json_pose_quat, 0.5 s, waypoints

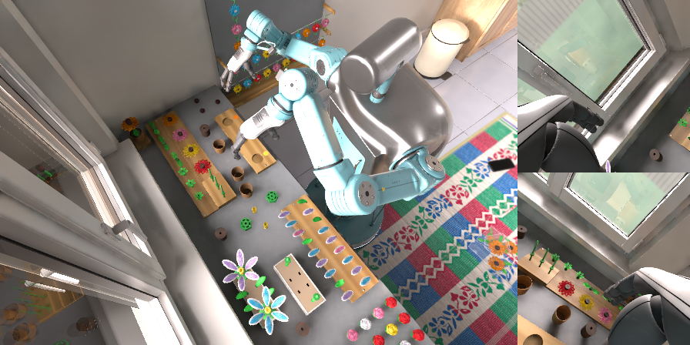R 384 -395 332, -1 6 -100, 100 6 -1, 96, tips 15 -12 123, 21 106 124, 4 106 125. L 492 4 522, 0 0 -100, -100 0 0, 96, tips 15 12 123, 21 -106 124, 4 -106 125. Base. Camera 661 441 1248, -17 -44 -88, -91 42 -3
{"right": {"position": [0.384, -0.395, 0.332], "rotation": [0.025, -0.685, -0.728, -0.018], "gripper": 0.096, "thumb": [0.015, -0.012, 0.123], "index": [0.021, 0.106, 0.124], "middle": [0.004, 0.106, 0.125]}, "left": {"position": [0.492, 0.004, 0.522], "rotation": [0.000, -0.707, 0.707, 0.001], "gripper": 0.096, "thumb": [0.015, 0.012, 0.123], "index": [0.021, -0.106, 0.124], "middle": [0.004, -0.106, 0.125]}, "base": [0.000, 0.000, 0.000]}

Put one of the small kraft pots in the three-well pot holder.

{"right": {"position": [0.472, -0.311, 0.282], "rotation": [0.003, -0.614, -0.789, 0.001]}, "left": {"position": [0.492, 0.004, 0.523]}}
